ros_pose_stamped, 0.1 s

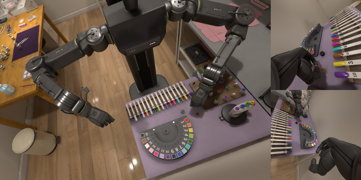R 424 -293 214, 0 0 -100, 67 74 0, 10, tips 15 23 91, 15 56 91, 5 37 62, -8 34 55, -18 32 50. L 444 153 38, 4 -7 -100, -58 81 -8, 0, tips 15 -30 90, 16 -45 92, 5 -37 60, -9 -34 53, -18 -33 48. Base. Camera 684 -107 809, -51 -2 -86, 30 93 -20
right_pose: {position: {x: 0.4245, y: -0.2932, z: 0.2141}, orientation: {x: -0.361, y: -0.933, z: 0.002, w: 0.000}}
right_gripper: {position: 0.0104}
right_thumb: {thumb_x: 0.0145, thumb_y: 0.0233, thumb_z: 0.0907}
right_index: {index_x: 0.0147, index_y: 0.0558, index_z: 0.0911}
right_middle: {middle_x: 0.0054, middle_y: 0.0367, middle_z: 0.0624}
right_ring: {ring_x: -0.0083, ring_y: 0.0337, ring_z: 0.0554}
right_little: {little_x: -0.0178, little_y: 0.0324, little_z: 0.0501}
left_pose: {position: {x: 0.4445, y: 0.1534, z: 0.0381}, orientation: {x: -0.303, y: 0.952, z: -0.038, w: 0.011}}
left_gripper: {position: 0.0000}
left_thumb: {thumb_x: 0.0146, thumb_y: -0.0301, thumb_z: 0.0900}
left_index: {index_x: 0.0157, index_y: -0.0446, index_z: 0.0918}
left_middle: {middle_x: 0.0053, middle_y: -0.0365, middle_z: 0.0596}
left_ring: {ring_x: -0.0086, ring_y: -0.0339, ring_z: 0.0531}
left_little: {little_x: -0.0176, little_y: -0.0333, little_z: 0.0480}
base: {forward: 0.0000, left: 0.0000, turn_left: 0.000}

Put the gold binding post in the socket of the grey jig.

right_pose: {position: {x: 0.4243, y: -0.2930, z: 0.2142}, orientation: {x: -0.361, y: -0.933, z: 0.002, w: 0.000}}
right_gripper: {position: 0.0105}
right_thumb: {thumb_x: 0.0147, thumb_y: 0.0233, thumb_z: 0.0906}
right_index: {index_x: 0.0146, index_y: 0.0559, index_z: 0.0912}
right_middle: {middle_x: 0.0047, middle_y: 0.0368, middle_z: 0.0622}
right_ring: {ring_x: -0.0083, ring_y: 0.0337, ring_z: 0.0558}
right_little: {little_x: -0.0176, little_y: 0.0325, little_z: 0.0504}
left_pose: {position: {x: 0.4445, y: 0.1542, z: 0.0466}, orientation: {x: -0.302, y: 0.952, z: -0.038, w: 0.011}}
left_thumb: {thumb_x: 0.0151, thumb_y: -0.0321, thumb_z: 0.0893}
left_index: {index_x: 0.0164, index_y: -0.0423, index_z: 0.0908}
left_middle: {middle_x: 0.0053, middle_y: -0.0364, middle_z: 0.0592}
left_ring: {ring_x: -0.0087, ring_y: -0.0339, ring_z: 0.0527}
left_little: {little_x: -0.0172, little_y: -0.0334, little_z: 0.0481}
